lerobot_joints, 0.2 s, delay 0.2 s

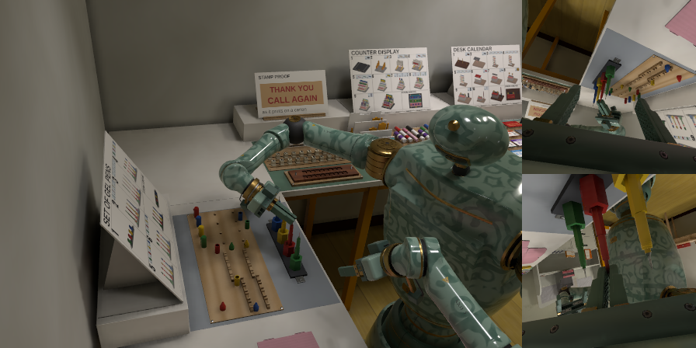R joints 99 73 -96 97 -70 118 36, 383 -291 136, -53 73 -44, -81 -59 0, 5. L joints 91 38 -65 130 115 -76 21, 385 -7 197, -2 -71 -71, 100 -2 0, 80. Torso joints 219. Base. Camera 990 510 901, -45 -72 -53, -87 50 5
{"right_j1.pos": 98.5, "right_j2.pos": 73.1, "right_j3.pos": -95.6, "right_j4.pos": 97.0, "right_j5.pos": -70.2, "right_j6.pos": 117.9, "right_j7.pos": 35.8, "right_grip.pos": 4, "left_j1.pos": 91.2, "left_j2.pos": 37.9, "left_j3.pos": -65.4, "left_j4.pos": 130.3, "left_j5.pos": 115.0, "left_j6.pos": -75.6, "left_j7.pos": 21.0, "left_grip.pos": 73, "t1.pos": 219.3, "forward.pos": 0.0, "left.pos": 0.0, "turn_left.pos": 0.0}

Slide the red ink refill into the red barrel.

{"right_j1.pos": 98.0, "right_j2.pos": 73.0, "right_j3.pos": -95.8, "right_j4.pos": 96.7, "right_j5.pos": -70.3, "right_j6.pos": 117.3, "right_j7.pos": 35.5, "right_grip.pos": 0, "left_j1.pos": 91.1, "left_j2.pos": 37.9, "left_j3.pos": -65.4, "left_j4.pos": 130.3, "left_j5.pos": 115.0, "left_j6.pos": -75.6, "left_j7.pos": 21.0, "left_grip.pos": 73, "t1.pos": 219.4, "forward.pos": 0.1, "left.pos": -0.1, "turn_left.pos": 0.0}
